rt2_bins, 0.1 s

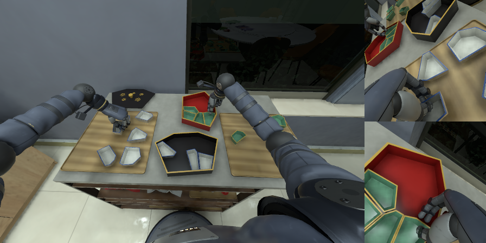R 596 -318 848, -24 16 -96, 89 -36 -28, 13, tips 15 33 124, 24 61 125, 6 61 125, -10 40 64, -22 40 58. L 607 163 847, 3 12 -99, 22 97 12, 0, tips 15 -39 124, 23 -52 126, 6 -53 125, -10 -41 61, -21 -40 55. Base. Head -16 49. Camera 126 -21 1369, 63 -18 -75, -27 -96 0

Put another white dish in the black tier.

0 126 125 135 126 126 125 220 128 128 128 128 128 128 128 128 128 128 128 128 128 128 128 124 125 136 128 128 129 255 128 128 128 128 128 128 128 128 128 128 128 127 128 128 127 128 128 128 128 128
